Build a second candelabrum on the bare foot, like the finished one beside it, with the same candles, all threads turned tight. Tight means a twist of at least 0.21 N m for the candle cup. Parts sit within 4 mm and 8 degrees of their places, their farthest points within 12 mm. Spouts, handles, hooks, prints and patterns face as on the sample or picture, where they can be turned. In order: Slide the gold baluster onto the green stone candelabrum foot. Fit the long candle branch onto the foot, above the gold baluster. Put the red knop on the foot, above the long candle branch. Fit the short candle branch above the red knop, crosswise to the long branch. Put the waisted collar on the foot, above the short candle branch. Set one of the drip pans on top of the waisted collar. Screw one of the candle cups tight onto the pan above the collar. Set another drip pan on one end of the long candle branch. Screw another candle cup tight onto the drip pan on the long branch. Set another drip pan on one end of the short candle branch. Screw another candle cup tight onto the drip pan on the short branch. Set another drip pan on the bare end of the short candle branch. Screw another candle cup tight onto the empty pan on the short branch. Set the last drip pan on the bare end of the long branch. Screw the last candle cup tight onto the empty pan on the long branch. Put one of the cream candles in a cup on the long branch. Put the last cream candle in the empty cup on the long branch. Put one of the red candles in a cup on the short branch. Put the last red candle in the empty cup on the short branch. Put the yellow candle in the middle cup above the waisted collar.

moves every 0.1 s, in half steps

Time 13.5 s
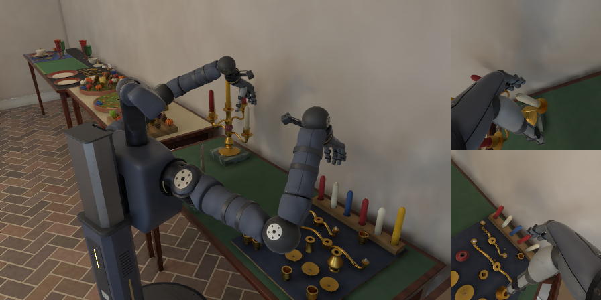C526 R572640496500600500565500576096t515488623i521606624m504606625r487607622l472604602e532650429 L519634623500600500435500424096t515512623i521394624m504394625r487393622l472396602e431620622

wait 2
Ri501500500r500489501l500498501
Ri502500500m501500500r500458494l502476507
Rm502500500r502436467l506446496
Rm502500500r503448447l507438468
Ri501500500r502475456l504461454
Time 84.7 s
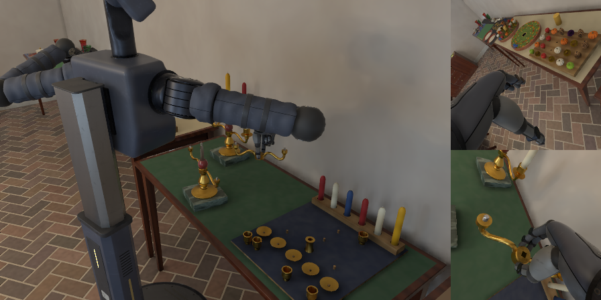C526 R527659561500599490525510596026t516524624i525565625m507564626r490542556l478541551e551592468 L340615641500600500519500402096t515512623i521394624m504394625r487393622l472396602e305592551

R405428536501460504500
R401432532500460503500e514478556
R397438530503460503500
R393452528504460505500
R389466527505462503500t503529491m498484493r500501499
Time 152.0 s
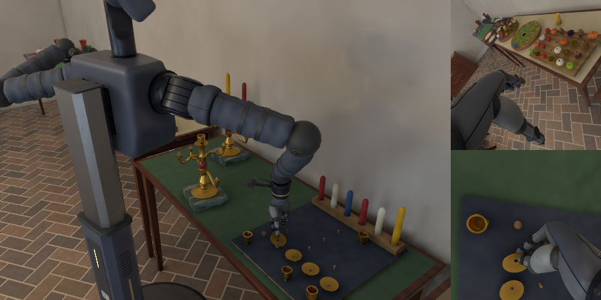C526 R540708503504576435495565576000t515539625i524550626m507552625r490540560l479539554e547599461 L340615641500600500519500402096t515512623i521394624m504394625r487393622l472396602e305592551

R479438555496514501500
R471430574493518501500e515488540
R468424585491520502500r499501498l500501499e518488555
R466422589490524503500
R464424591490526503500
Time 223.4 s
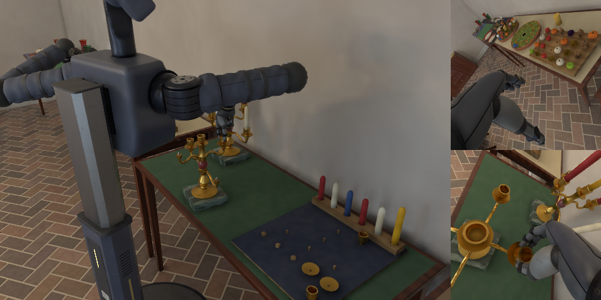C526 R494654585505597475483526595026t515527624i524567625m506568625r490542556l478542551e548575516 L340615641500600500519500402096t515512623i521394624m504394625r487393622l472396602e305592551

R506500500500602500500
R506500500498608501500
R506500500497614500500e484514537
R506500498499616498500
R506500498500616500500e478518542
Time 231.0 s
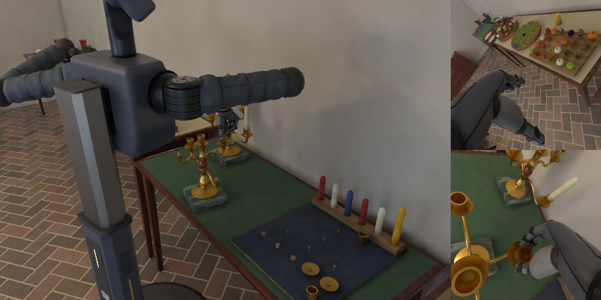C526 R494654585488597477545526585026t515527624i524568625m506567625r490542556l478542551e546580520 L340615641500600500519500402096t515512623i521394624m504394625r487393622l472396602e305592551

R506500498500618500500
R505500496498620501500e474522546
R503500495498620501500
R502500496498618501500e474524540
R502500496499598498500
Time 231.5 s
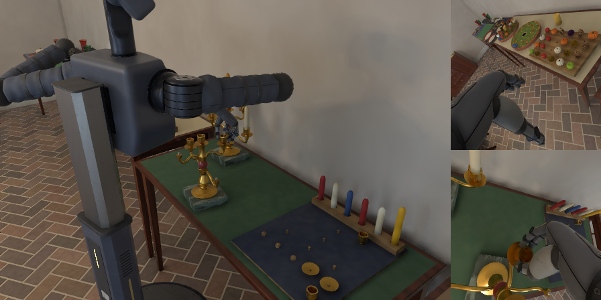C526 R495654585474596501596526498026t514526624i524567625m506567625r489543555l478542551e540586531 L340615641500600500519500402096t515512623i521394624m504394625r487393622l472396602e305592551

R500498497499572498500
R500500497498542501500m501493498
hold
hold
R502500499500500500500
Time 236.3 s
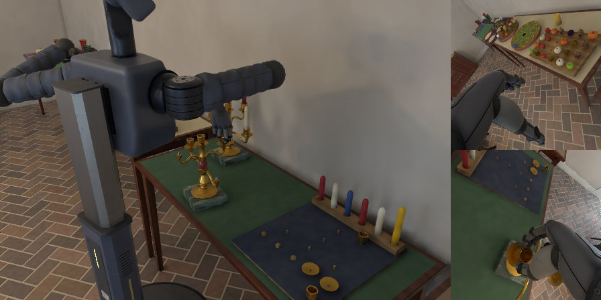C526 R495654584492597524532526409028t514525625i524568625m507568626r490541566l478539560e535578538 L340615641500600500519500402096t515512623i521394624m504394625r487393622l472396602e305592551

R496500501501596502500t504525492i498489497m499488495r500500497l501500497
R496500501501612502500t505532488i498485495m499484493l501501497e516516479
R496500501500616500500t504530488i498485495r500500497
R496500501500616500500t502523493i498488497m500487496r500500497l501501497e522506468
R497500503501616502500t502521493m501488496
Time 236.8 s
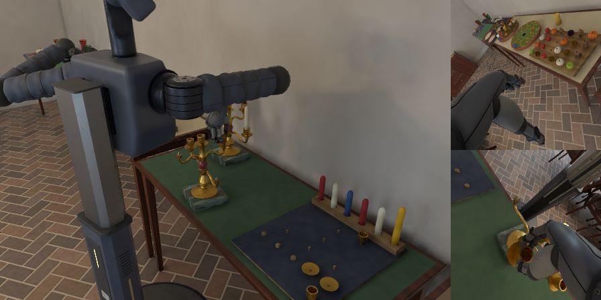C526 R494654585517597520441526424024t515528624i524567625m505567625r490541562l479540556e539581533 L340615641500600500519500402096t515512623i521394624m504394625r487393622l472396602e305592551

R498500504501616502500i498489497r500500497e528500455
R498500504500616500500t503524491i498487496m500487495r500501497l500500498
R500500506502616499500t502521493i498489497m499488496l500500498
R501500504502614499500r500501497l500500498e522482458
R502500506500610500500l500501498
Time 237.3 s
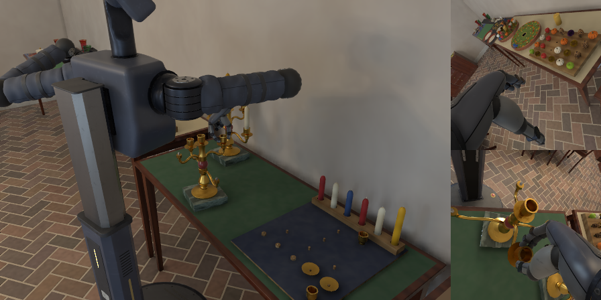C526 R494654584526596495405526517025t515528624i524567625m506567625r490541558l479540553e545580522 L340615641500600500519500402096t515512623i521394624m504394625r487393622l472396602e305592551

R502500506500604500500t502522493r500501498
R504500505502598499500t502524492i498488496m500488495e507470481
R504500505500596500500t502522493i499489497m500489496r500501499l500501499
R505500503500594500500t502524492i498488497m500488496e505494488
R505500503500596500500t502526491i498487496m500487495
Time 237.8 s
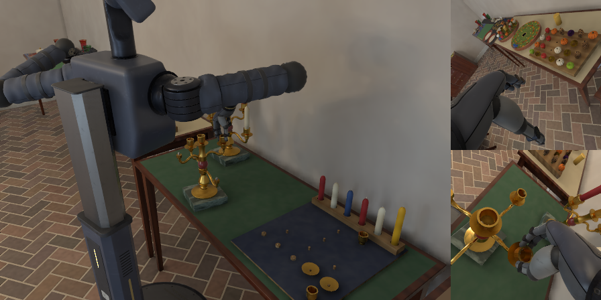C526 R494654585512597477455526586025t515527624i524567625m506567625r490542556l478542551e548575517 L340615641500600500519500402096t515512623i521394624m504394625r487393622l472396602e305592551

R504500502500598500500t502522493i498489497m500489496
R506500500499602498500
R506500500499608498500e491514526
R506500500500612500500
R506500498500616500500t502523493e483516538
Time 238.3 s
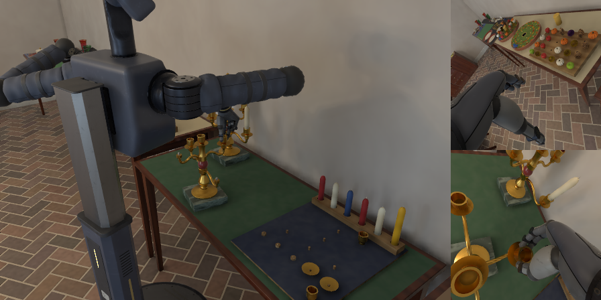C526 R494654585488597478545525586025t514527624i524566625m507567625r490542556l478542551e546579520 L339615641500600500519500402096t515512623i521394624m504394625r487393622l472396602e305591551

R506500498498616501500t504526491i498488496m499487495
R505500496497616500500t506529489i498487496m499485494e475516548
R503498495497598500500t509531488i497487496m499484494
R503498495497574500500t512531488
R503498495498544501500t516531489m498482493
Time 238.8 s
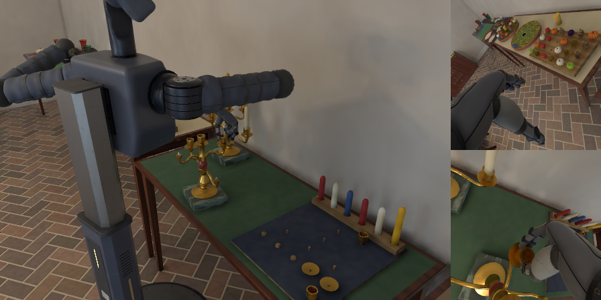C526 R494654585475597496595525516023t504528623i524564625m508568626r490542556l478542551e541584530 L339616642500600500519500402096t515512623i521394624m504394625r487393622l472396602e305592551

Rt519531489
hold
R500500500498502501500t519531488
Rt520532488i497487496m499484494
Rt516529489i497488496m499486494
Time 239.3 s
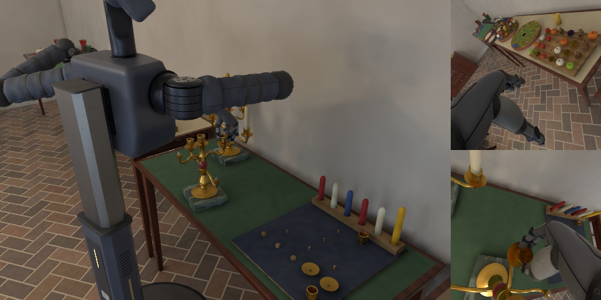C526 R495654585475597498596525510022t506528623i524565625m507567625r490542556l478542551e540584530 L340615641500600500519500402096t515512623i521394624m504394625r487393622l472396602e305592551

R500498500t509513498i499495499m499493498
Rt500499500i500501500m499500500
R500498500t500498500i500502500m500502500
R500498500t500497500i500503500m501503500
Rt501497500i500503500m501504500
Rt501497500i500503500
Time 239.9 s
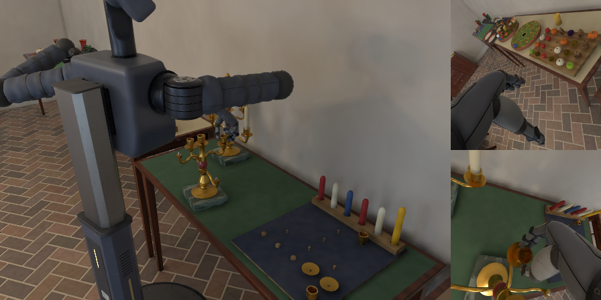C526 R495654585474597498596526509029t505525624i525568625m507570626r490542556l478542551e540584530 L340615641500600500519500402096t515512623i521394624m504394625r487393622l472396602e305592551

Ri500501500m500501500
R500492500t504492500i499507500m500506500r500498503l500499501
R500482500t506493500r500498506l501498505
R508468491498496501500t507495501m499505500r500498506l500498504
R520460478497488505500t505499501r500500503l501498506
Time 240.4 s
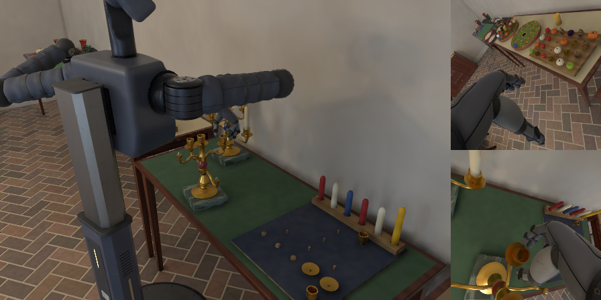C526 R495650584474596497596526510044t511517624i524575625m507577626r490540561l478540554e541582529 L340615642500600500519500402096t515512623i521394624m504394625r487393622l472396602e305592551

R542462459495480510500t503500500i500501500r500500502
R559474442495472512500t502500500r500500502l501500504e546478403
R568492429493466516500l500500502e544482379
R573508422493464519500t501500500r500500502
R575524418493464519500r500500502
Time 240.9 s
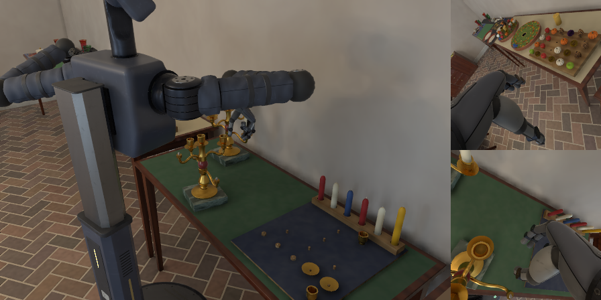C526 R510645568464592484586539532045t514517624i524576625m506577626r490540564l479539559e552578503 L340615641500600500519500402096t515512623i521394624m504394625r487393622l472396602e305592551

R575540415491464518500r500500502
R574552411490466516500
R571556411490468516500
R567558409492468512500e487512411
R563560407492470509500e485504421
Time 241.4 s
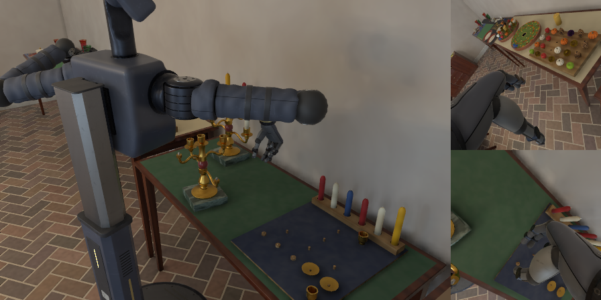C526 R530658544459584464566555552045t515517624i524576625m506577626r490540566l479539559e552583472 L340615641500600500519500402096t515512623i521394624m504394625r487393622l472396602e305592551

R559558405492472506500
R557558404493474504500
R556558402493474501500
R555560401494472500500
R553562402497470500500
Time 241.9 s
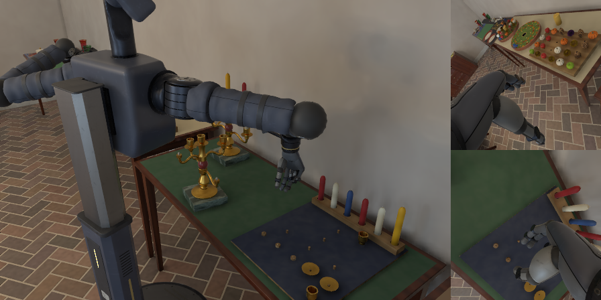C526 R546674517466579449549561562045t515517624i524576625m506577626r490540566l479539559e547584454 L340615641500600500519500402096t515512623i521394624m504394625r487393622l472396602e305592551

R550564405497470503500
R547566404497468503500
R546570406498466504500
R540572408498468504500
R535574412500470503500
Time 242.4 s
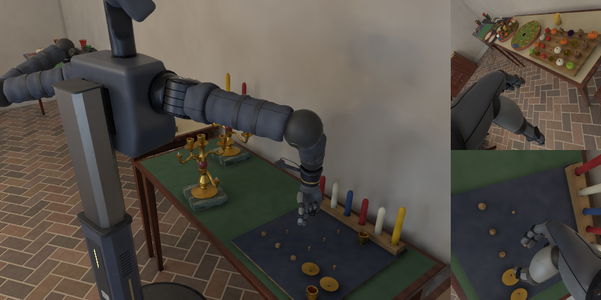C526 R560693491480577440527564572045t515517624i524576625m506577626r490540566l479539559e544587447 L340615641500600500519500402096t515512623i521394624m504394625r487393622l472396602e305592551

R527568424500474503500e502508506
R518558438500480503500
R509540458500488500500
R501526473
R500514487
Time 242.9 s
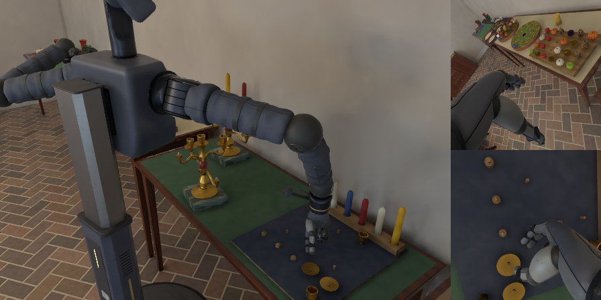C526 R565706476488577437515564575045t515517624i524576625m506577626r490540566l479539559e544590449 L340615641500600500519500402096t515512623i521394624m504394625r487393622l472396602e305592551

hold
hold
hold
R498506494t500505500i500495500m500494499
R498512488
R497516484m500495500
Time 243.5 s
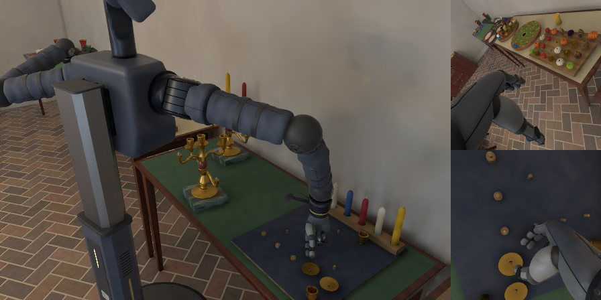C526 R564708475488577437515564575038t515520624i524573625m506573625r490540566l479539559e544590449 L340615641500600500519500402096t515512623i521394624m504394625r487393622l472396602e305592551

R496518483t500504500i500496500m500496500
R496518483i500496500m500496500
R497516487t500503500i500496500m500495500
R498512491t500504500i500496500m500496500
R499506496t500504500i500496500m500496500
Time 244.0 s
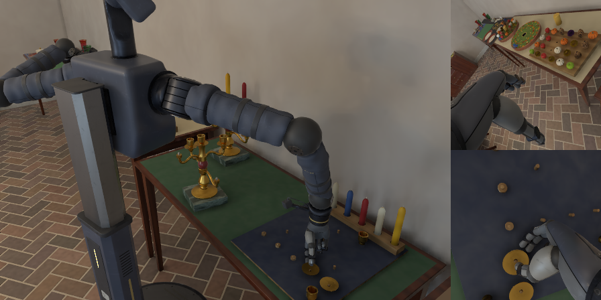C526 R563713471488577437515564575027t515524624i524567625m506566625r490540566l479539559e544592450 L340615641500600500519500402096t515512623i521394624m504394625r487393622l472396602e305592551

R499504496t500504500i500496500m500496500
Rt500504500i500496500m500496500
Rt500504500i500496500m500496500
Rt500504500i500496500m500496500
Rt500504500i500496500m500496500
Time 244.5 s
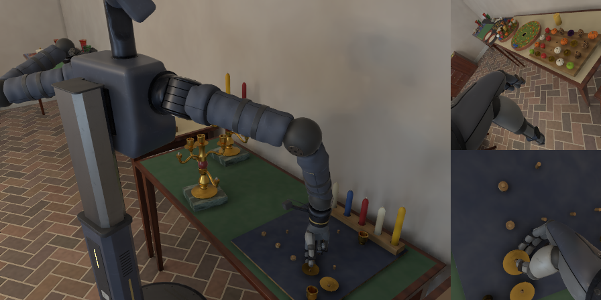C526 R563713470488577437515564575015t515530624i524561625m506560625r490540566l479539559e544592450 L340615641500600500519500402096t515512623i521394624m504394625r487393622l472396602e305592551

Rt500504500i500495500m500496500
Rt500504500i500495500m500496500
Rt500504500i500495500m500496500
Rt500504500i500495500m500496500
Rt500504500i500495500m500496500
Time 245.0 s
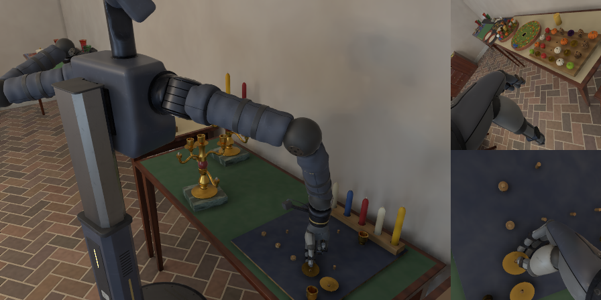C526 R563713470488577437515564575003t515536624i524554626m506554625r490540566l479539559e544592450 L340615641500600500519500402096t515512623i521394624m504394625r487393622l472396602e305592551

Rt500504500m500496500
Rt500505500
R500498500t500503499i499498499m500499499
R500490500t500507497i498496498m500498498r500500498l500500499
R498480501t501511496i498494498m500495497r500500497l501500497
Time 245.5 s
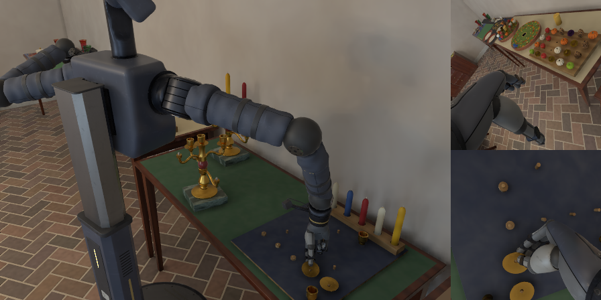C526 R563712470488577437515564575000t515539625i524551625m506552625r490540566l478539559e544592449 L340615641500600500519500402096t515512623i521394624m504394625r487393622l472396602e305592551

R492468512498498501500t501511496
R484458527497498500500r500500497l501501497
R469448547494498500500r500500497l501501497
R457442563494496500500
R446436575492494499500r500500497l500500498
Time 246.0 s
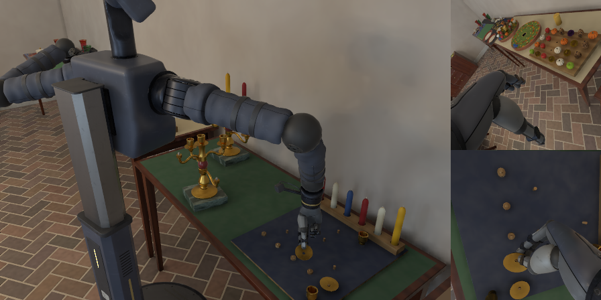C526 R557700480490575434513566574000t515539624i524551626m507552625r490540561l479540554e543587445 L340615641500600500519500402096t515512623i521394624m504394625r487393622l472396602e305592551

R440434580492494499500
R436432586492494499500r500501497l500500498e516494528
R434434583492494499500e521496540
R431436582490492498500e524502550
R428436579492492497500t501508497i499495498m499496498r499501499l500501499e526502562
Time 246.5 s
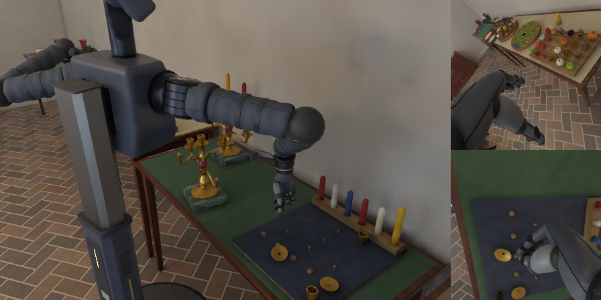C526 R540682501496570428510572569000t515542623i523550625m507550624r491541557l479540552e547586453 L340615641500600500519500402096t515512623i521394624m504394625r487393622l472396602e305592551

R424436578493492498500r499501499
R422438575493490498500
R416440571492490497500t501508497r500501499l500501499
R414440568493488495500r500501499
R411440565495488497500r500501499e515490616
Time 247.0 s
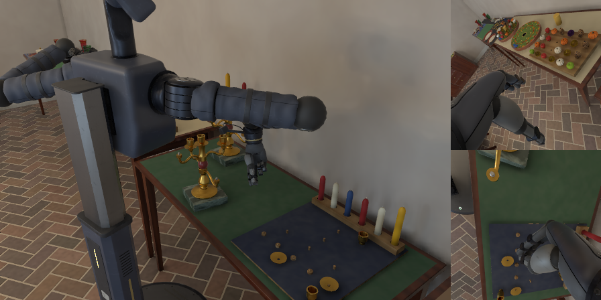C526 R518665521506565424507575566000t515542623i524549625m506550624r490542556l478541551e553587477 L340615641500600500519500402096t515512623i521394624m504394625r487393622l472396602e305592551

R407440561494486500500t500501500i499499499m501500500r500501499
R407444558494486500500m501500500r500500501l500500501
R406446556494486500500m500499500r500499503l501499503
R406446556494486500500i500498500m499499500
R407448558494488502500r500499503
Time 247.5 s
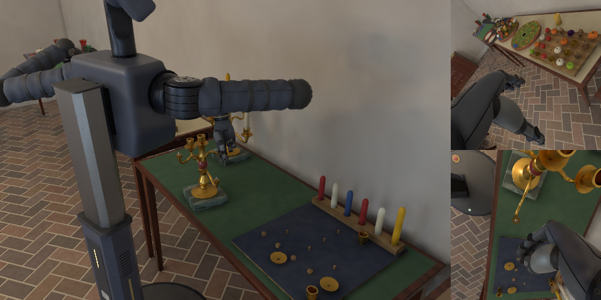C526 R493649536517561423500578562000t515541624i523550625m506550625r490542558l479541553e549585512 L340615641500600500519500402096t515512623i521394624m504394625r487393622l472396602e305592551

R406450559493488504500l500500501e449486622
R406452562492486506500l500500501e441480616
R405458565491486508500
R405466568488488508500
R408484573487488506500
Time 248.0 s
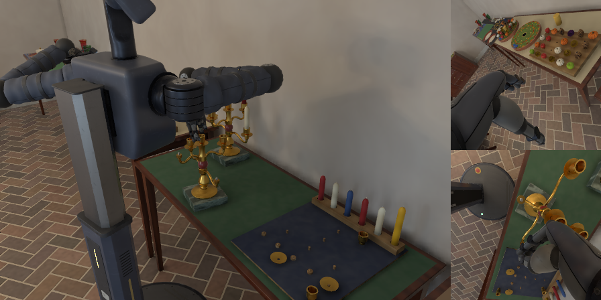C526 R467637553524556421488583555000t515541624i524550626m506550625r490541560l478541554e531581543 L340615641500600500519500402096t515512623i521394624m504394625r487393622l472396602e305593551

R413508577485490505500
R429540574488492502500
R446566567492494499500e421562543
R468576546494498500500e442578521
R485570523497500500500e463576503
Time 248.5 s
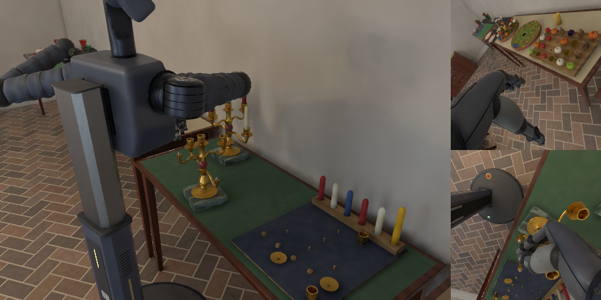C526 R449648571529547417484588544000t515541624i524550626m506550625r490541560l478541554e508594558 L339615642500600500519500402096t515512623i521394624m504394625r487393622l472396602e305592551

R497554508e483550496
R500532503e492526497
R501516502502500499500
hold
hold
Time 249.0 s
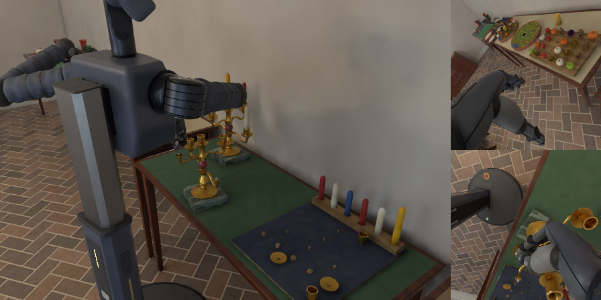C526 R449656572529547417485588544000t515541624i524550626m506550625r490541560l478541554e505601557 L340615641500600500519500402096t515512623i521394624m504394625r487393622l472396602e305592551

hold
hold
hold
R500490497500498500500t501500500i500502500m501502500r500500501l501499501
R500476494501496502500t500487502i501514502m501515502r500500502l500500502
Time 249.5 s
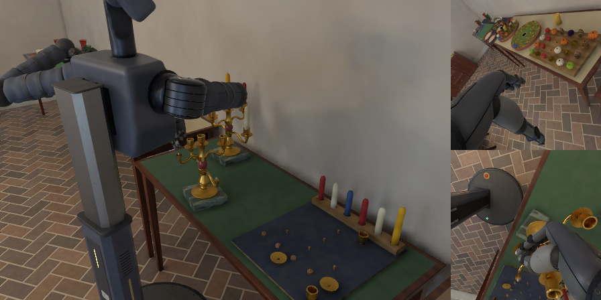C526 R449654572530547417484588544000t515541624i524551626m506552625r490541560l479540555e505601557 L340615641500600500519500402096t515512623i521394624m504394625r487393622l472396602e305592551

R505456488505492506500t500473501i502530501m501530501r500499505l500500503
R509438479509486511500t500469500i501530500m500531500r500499505l500500503
R514416467513476515500t500478499i499518499r500499503e545442488
R518398456515466521500i498511498r500500502e557400483
R524390448518462524500l500500501e563398470
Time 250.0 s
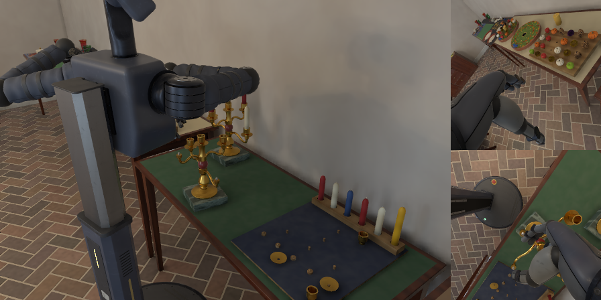C526 R453634564539561431462579548060t515509624i524583626m507585625r490540566l478540558e515587555 L340615642500600500519500402096t515512623i521394624m504394625r487393622l472396602e305592551

R530390440519458528500e571402450 Le499496498
R538394434517456533500l500499501e576424432
R545402430517454535500
R555420429517452538500
R565442429517450538500
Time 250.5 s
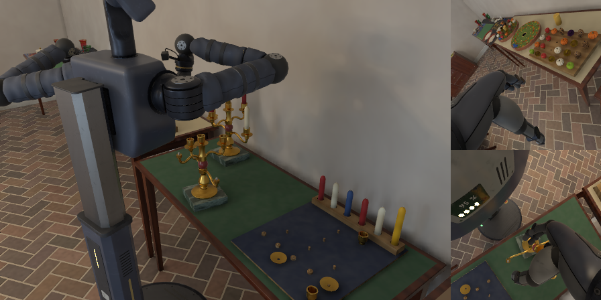C526 R465610548539584461422552535062t515508624i524585625m507585625r490540566l478539559e537572536 L340615641500600500519500402096t515512623i521394624m504394625r487393622l472396602e305591551

R572468433516452534500
R577492440514456532500
R579516448513460531500
R579532454512462529500
R580546461509464526500
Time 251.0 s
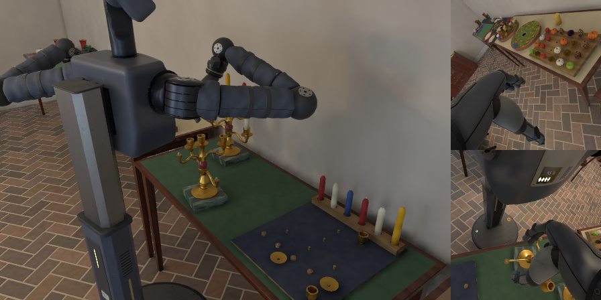C526 R485612534522597486403523505062t515508624i524585625m507585625r490540566l478539559e552589499 L340615641500600500519500402096t515512623i521394624m504394625r487393622l472396602e305591551

R576554466509466523500
R575564471510468521500
R575572471508468519500
R574582466506468516500
R571590460505468515500
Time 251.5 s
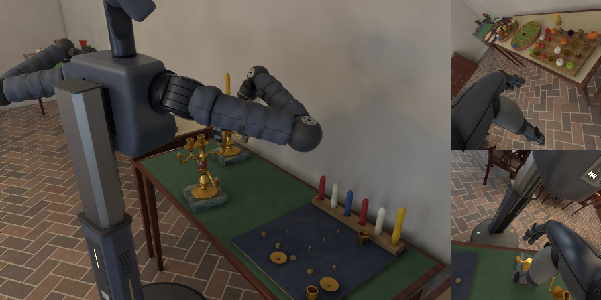C526 R505632526505600497403505477062t515508624i524585625m507585625r490540566l478539559e549598466 L340615641500600500519500402096t515512623i521394624m504394625r487393622l472396602e304591551

R567596456503470513500e480496433
R562598450502472509500
R557596446502472506500
R551596443501472504500
R546598440503474503500
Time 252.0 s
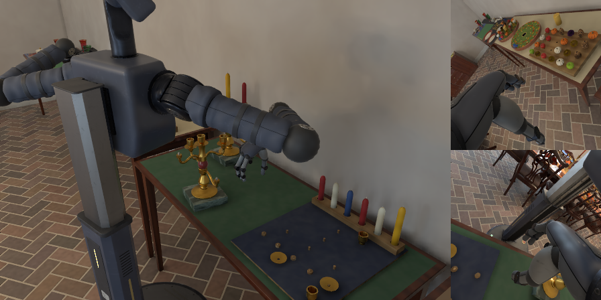C526 R521658512498600498412497453062t515508624i524585625m507585625r490540566l478539559e544598452 L340615641500600500519500402096t515512623i521394624m504394625r487393622l472396602e304591551

R543598440501476502500
R541596437500476500500
R539596435500476500500
R538596434500476500500
R536596435502478499500
